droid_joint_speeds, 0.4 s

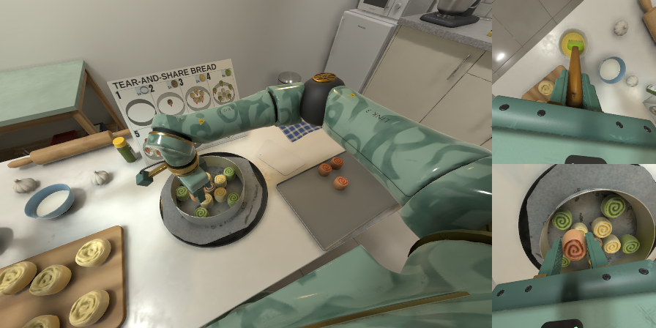R joints 92 14 -96 97 -129 100 -57, 444 -5 108, 0 0 -100, 94 35 0, 37. L joints 119 75 -96 83 119 -112 -96, 514 556 299, 23 16 -96, 64 -77 2, 19. Torso joints 280. Base. Head -23 51. Camera 159 -30 549, 57 -25 -78, -40 -92 0

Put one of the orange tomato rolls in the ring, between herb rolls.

[0.01, -0.30, -0.01, -0.38, 0.06, -0.02, -0.15, 0.67, 0.00, 0.00, 0.00, 0.00, 0.00, 0.00, 0.00, 0.91, 0.000, 0.000, 0.000, 0.000, 0.00, 0.00]
